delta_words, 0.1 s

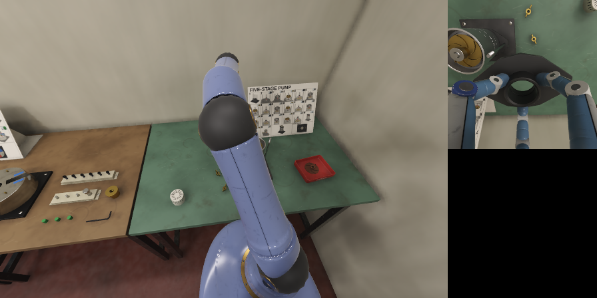R 9 478 542, 0 100 1, -92 -1 39, 46, tips 0 -30 146, 27 15 146, -27 16 146. Base. Head -9 49. Camera 1617, 0 75 66, 100 0 0

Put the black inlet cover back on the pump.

R right 55 up 12 near 9 tipaway 0 close 15t500520492i476485488m525485487 B500500500
